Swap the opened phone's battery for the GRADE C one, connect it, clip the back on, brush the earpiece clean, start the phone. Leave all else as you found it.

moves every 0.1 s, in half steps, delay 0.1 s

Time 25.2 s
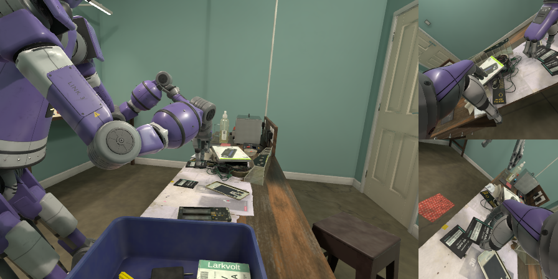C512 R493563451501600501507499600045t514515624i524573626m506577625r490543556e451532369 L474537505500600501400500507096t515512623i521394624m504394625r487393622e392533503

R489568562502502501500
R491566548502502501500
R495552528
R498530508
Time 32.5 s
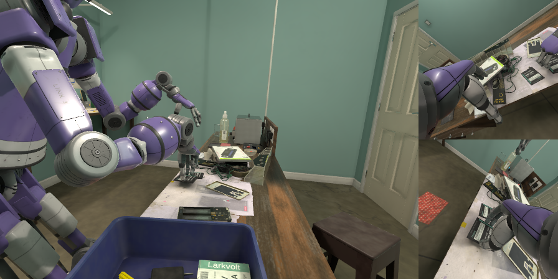C512 R483575444501600502527498596045t515517624i523576625m507578625r490543556e442537355 L474537505500600500400500507096t515512623i521394624m504394625r487393622e392533503

hold
hold
R505462485498498499500
R510426469498496499500
R514416456498494499500
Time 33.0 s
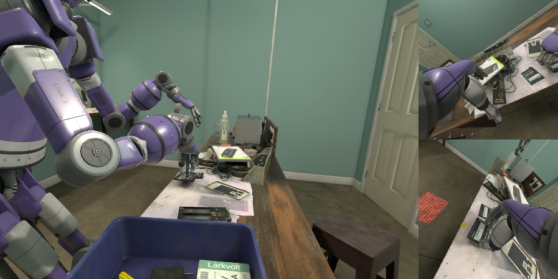C512 R483572442501600501527499596045t514517624i523576625m507578625r490543556e443536354 L474537505500600500400500507096t515512623i521394624m504394625r487393622e392533503

R517426445498492499500
R522450429497488497500
R527472414495486494500
R527490408495484496500
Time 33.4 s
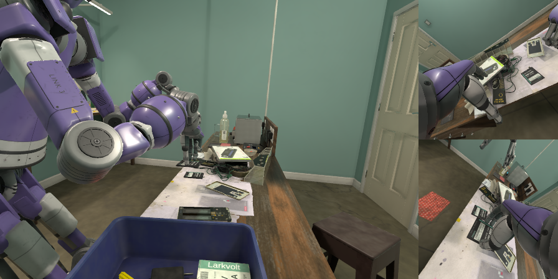C512 R487557431503600500521499598045t514517624i523576625m507578625r490543556e448530345 L474537505500600500400500507096t515512623i521394624m504394625r487393622e392533503

R528498406495482496500
R528500406495482494500
R529504408495484494500
R527522414495486496500
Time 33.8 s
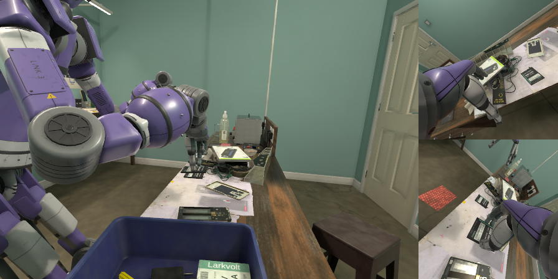C512 R492556411507600497508502600045t514517624i523576625m507578625r490543556e447523331 L474537505500600500400500507096t515512623i521394624m504394625r487393622e392533503

R522546425495488496500
R520566437497492497500
R516574450498494499500
R508550473
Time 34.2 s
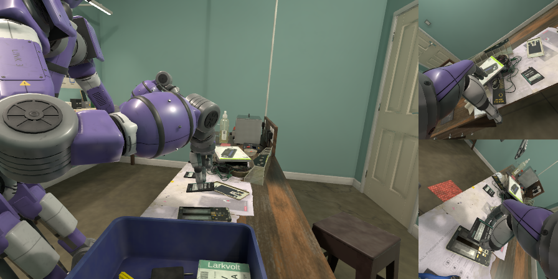C512 R498564394510599495500505600045t514517624i523576625m507578625r490543556e443520322 L474537505500600500400500507096t515512623i521394624m504394625r487393622e392533503

hold
R500502500
R498500499499500497500
hold
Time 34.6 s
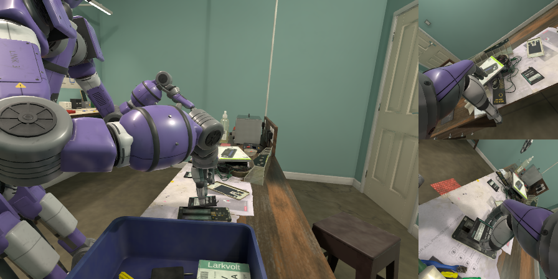C512 R499571391510599495498505600045t514517624i523576625m507578625r490543556e442521322 L474537505500600500400500507096t515512623i521394624m504394625r487393622e392533503

hold
R492514498500498500500
R485526493500496500500
R485528493
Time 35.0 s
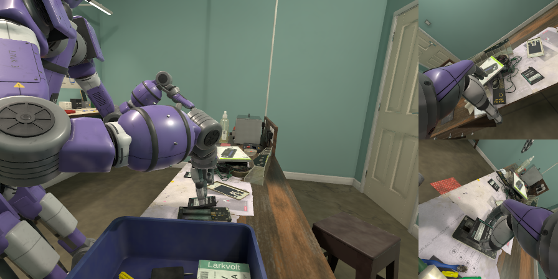C512 R498572391511599495498505600045t514517624i523576625m507578625r490543556e441521321 L474537505500600500400500507096t515512623i521394624m504394625r487393622e392533503

R490522497
R496516499
R497512501
R498506506
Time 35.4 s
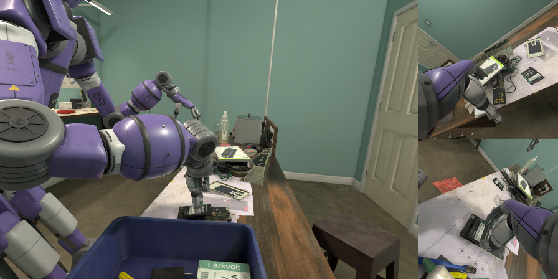C512 R496577390511599495497505600045t514517624i523576625m507578625r490543556e439522321 L474537505500600500400500507096t515512623i521394624m504394625r487393622e392533503

R498502508502498501500
R497502501508498501500
R497504497514498502500
R497504495510500503500
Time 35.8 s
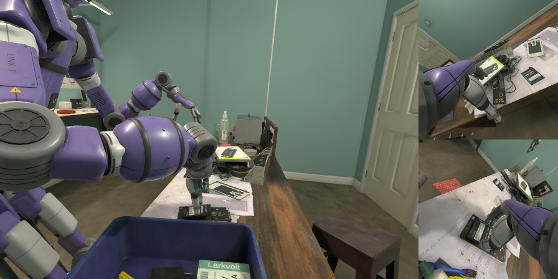C512 R495578391511599498495503600045t514517624i523576625m507578625r490543556e439523321 L474537505500600500400500507096t515512623i521394624m504394625r487393622e392533503

R499502497505500506500
R501504498501500511500
R502506501499500516500
R504504501498500512500
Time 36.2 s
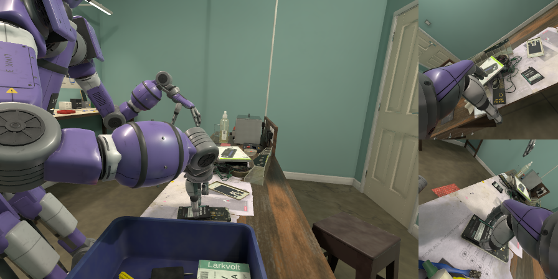C512 R495579390506600502495498600045t514517624i523576625m507578625r490543556e438523321 L474537505500600500400500507096t515512623i521394624m504394625r487393622e392533503

hold
hold
hold
Rt502513498i500496499m499493498
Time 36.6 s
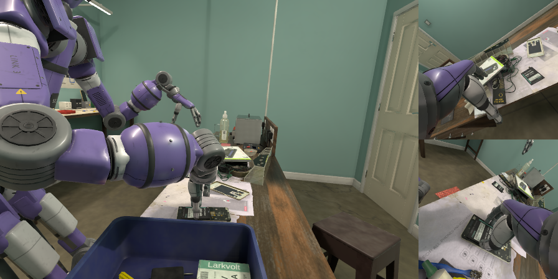C512 R495579390501600502495498600045t514517624i523576625m507578625r490543556e440523323 L474537505500600500400500507096t515512623i521394624m504394625r487393622e392533503

Rt501506499i500499500m500497499r500499504
Rt501498500i500504500m500501500r500498508
Rt500495500i500505500m500503500r500499507
Ri500505500r500499505
Rr500499503
